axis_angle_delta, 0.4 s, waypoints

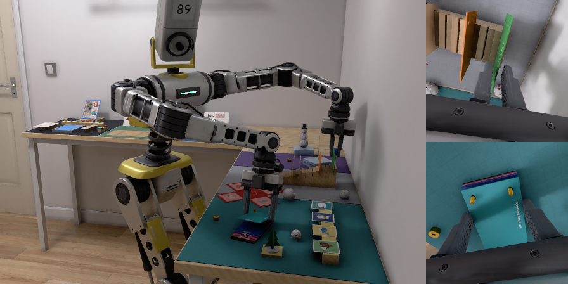R 472 -95 35, 4 -21 -98, 98 20 0, 69. L 512 342 129, -4 -2 -100, 89 46 -4, 14. Base. Camera 1053 -1014 512, -62 75 -24, 77 63 0

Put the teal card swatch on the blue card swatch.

right position: 0.1 -0.4 -1.1; rotation: 0.98 0.20 0.00 12.0; gripper: 8.2
left position: 0.0 0.0 -0.1; gripper: 0.0
base: 0.0 0.0 0.0
